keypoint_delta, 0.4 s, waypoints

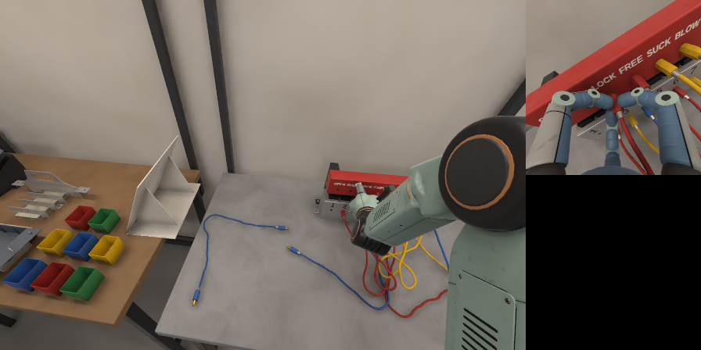R 346 532 506, 35 36 86, 43 76 -49, 11, tips 0 -9 129, 12 8 131, -16 7 132. Base. Camera 1565, 0 66 75, 100 0 0

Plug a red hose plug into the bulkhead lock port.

R500499505505508496496492506t500501500i483494487m520495486 B500500500
